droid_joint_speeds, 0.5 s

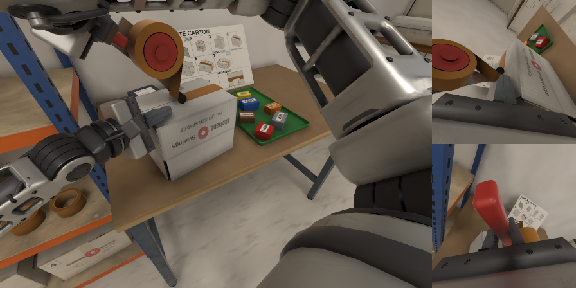R joints 117 26 -93 107 -134 104 44, 539 -127 366, 86 -36 -35, -1 -70 71, 22. L joints 66 15 -75 97 45 -18 131, 469 -187 203, 34 -93 -12, -34 0 -94, 0. Torso joints 326. Base. Head -38 41. Camera 106 -52 427, 59 -46 -66, -62 -79 0

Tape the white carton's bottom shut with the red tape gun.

[0.20, -0.65, -0.43, -0.36, 0.21, -0.05, 0.17, 1.00, -0.02, 0.00, -0.03, -0.03, -0.01, 0.04, -0.02, 1.00, -0.002, 0.000, 0.000, 0.000, 0.00, 0.00]
